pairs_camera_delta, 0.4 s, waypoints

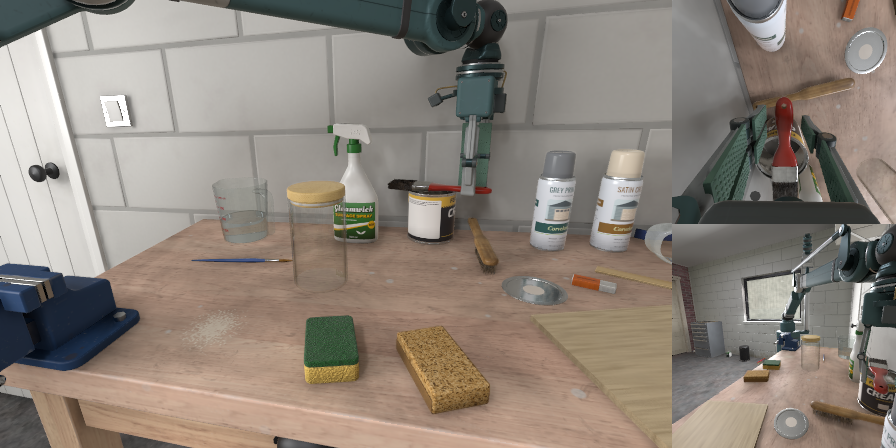R 293 -93 791, 4 95 32, -44 30 -84, 60. Camera 316, -4 -95 -32

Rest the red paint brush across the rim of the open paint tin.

position x=-3 y=-42 z=-20 grip=-1
